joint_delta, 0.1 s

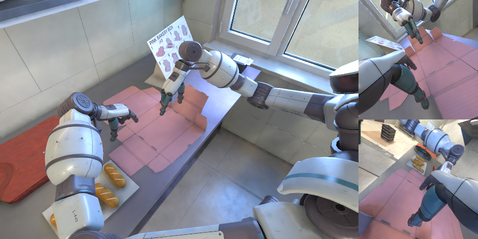R joints 91 20 -40 95 83 -91 -37, 723 51 112, -1 9 -100, -9 99 9, 70, tips 21 -3 153, 22 119 155, 8 54 93. L joints 102 53 -62 84 113 -74 -62, 788 267 65, 1 -12 -99, -8 99 -12, 75, tips 22 7 153, 22 -123 155, 9 -55 93. Torso joints 290. Camera 238 505 738, 47 -49 -73, -69 -72 4

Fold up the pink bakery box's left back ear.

R465507475513464518489501t500500500i500500500m500500500 L503490505462500484475487t500492501i500510500m500500500
